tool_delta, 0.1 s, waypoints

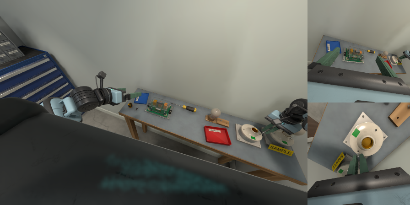R 643 546 263, 0 100 -1, -47 0 88, 8. L -118 360 386, 61 44 66, 79 -27 -55, 110. Base. Camera 641, 0 75 66, 100 0 0

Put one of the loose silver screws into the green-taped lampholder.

R500500520500500502492 L500500500 B500500500
